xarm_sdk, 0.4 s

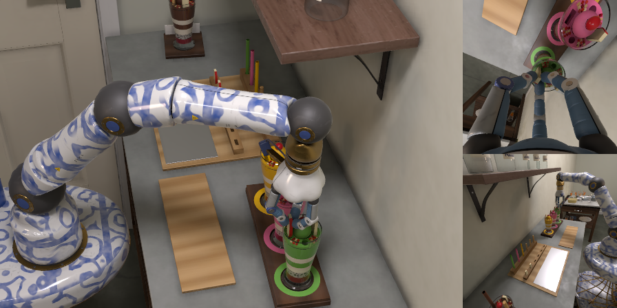R 524 -241 1039, -2 9 -100, 100 -3 -2, 6, tips 0 -14 148, 8 5 148, -9 4 146. Base. Camera 207 -1151 2053, 16 73 -67, 98 -21 0
arm.set_servo_cartesian([523.8, -241.4, 1039.0, -178.7, -5.2, 87.9])
arm.set_gripper_position(37)
arm.move_thumb(0.0, -14.0, 147.5)
arm.move_index(8.4, 4.6, 147.5)
arm.move_middle(-8.6, 4.3, 146.0)
base.move(0.0, 0.0, 0.0)

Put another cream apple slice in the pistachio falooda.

arm.set_servo_cartesian([523.9, -241.3, 1034.8, -178.7, -5.2, 87.9])
arm.set_gripper_position(0)
arm.move_thumb(0.0, -11.0, 146.1)
arm.move_index(7.7, 2.5, 146.8)
arm.move_middle(-7.6, 1.4, 144.8)
base.move(0.0, 0.1, 0.0)
